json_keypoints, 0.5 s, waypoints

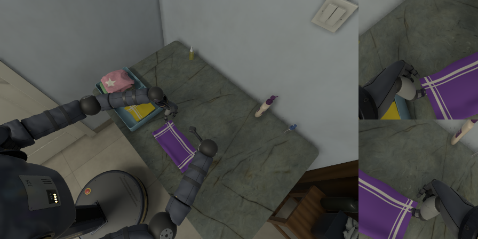R 683 -185 50, -38 13 -92, 93 4 -37, 20, tips 15 23 124, 15 71 125, 6 43 75, -10 41 66, -21 39 59. L 672 65 51, -36 -16 -92, -93 -3 37, 19, tips 15 -23 125, 15 -71 125, 7 -43 74, -10 -41 66, -22 -39 59. Base. Camera 473 -303 876, 26 36 -90, 79 -62 -2
{"right": {"points": [728.4, -200.1, 160.1, 664.9, -185.6, 57.4, 701.7, -183.9, 42.6], "thumb": [15.3, 22.5, 124.5], "index": [15.4, 71.0, 125.1], "middle": [6.4, 43.4, 74.6], "ring": [-9.5, 40.5, 65.8], "little": [-21.3, 39.1, 59.4]}, "left": {"points": [715.3, 83.7, 161.4, 654.1, 64.4, 58.2, 690.8, 65.7, 43.7], "thumb": [15.1, -22.6, 124.7], "index": [15.4, -70.8, 125.3], "middle": [6.6, -43.2, 73.7], "ring": [-9.8, -40.7, 66.1], "little": [-21.6, -39.4, 59.4]}, "base": [0.0, 0.0, 0.000]}

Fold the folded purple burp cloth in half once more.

{"right": {"points": [701.3, -201.3, 196.9, 665.2, -185.4, 81.9, 704.3, -183.6, 76.6], "thumb": [15.2, 22.6, 124.5], "index": [15.3, 71.6, 125.1], "middle": [6.3, 43.4, 74.1], "ring": [-9.6, 40.6, 65.5], "little": [-20.8, 39.4, 59.3]}, "left": {"points": [687.3, 82.9, 198.3, 653.1, 64.7, 83.1, 692.0, 66.2, 78.0], "thumb": [15.3, -22.6, 124.7], "index": [15.4, -70.6, 125.3], "middle": [6.5, -43.4, 74.1], "ring": [-9.9, -40.7, 66.3], "little": [-21.4, -39.4, 59.4]}}
